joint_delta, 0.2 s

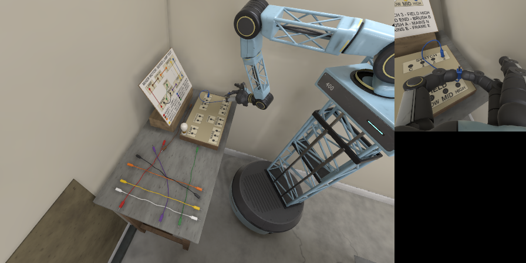R joints 49 89 -13 119 6 -89 108, 306 -541 916, 41 -80 -43, -89 -46 0, 6, tips 0 -18 157, 30 95 177, 0 11 160, -30 94 176. Torso joints 844. Base. Camera 820 333 1732, -20 -58 -79, -96 26 6

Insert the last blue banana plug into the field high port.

R504516503485503491499494t500506497i500500500m500491496r500500500 B500500500
